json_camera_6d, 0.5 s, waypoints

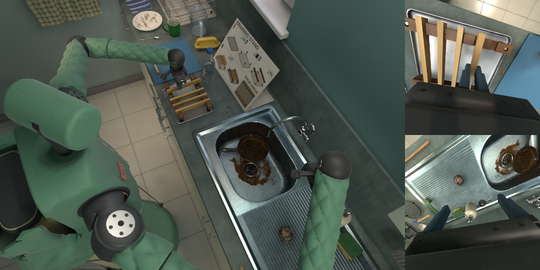R 364 189 950, -1 49 87, -16 -86 48, 110. L -125 -264 1497, 0 49 87, -42 -79 45, 11. Base. Camera 2140, 0 -49 -87
{"right": {"position": [0.364, 0.189, 0.950], "rotation": [-0.988, 0.134, -0.082, -0.157, -0.862, 0.481], "gripper": 0.110}, "left": {"position": [-0.125, -0.264, 1.497], "rotation": [-0.909, 0.365, -0.201, -0.417, -0.793, 0.445], "gripper": 0.011}, "base": [0.000, 0.000, 0.000]}

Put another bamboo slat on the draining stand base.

{"right": {"position": [0.364, 0.189, 0.950], "rotation": [-0.988, 0.134, -0.082, -0.157, -0.862, 0.482], "gripper": 0.110}, "left": {"position": [-0.127, -0.252, 1.514], "rotation": [-0.911, 0.353, -0.210, -0.411, -0.796, 0.444], "gripper": 0.000}, "base": [0.000, 0.000, 0.000]}
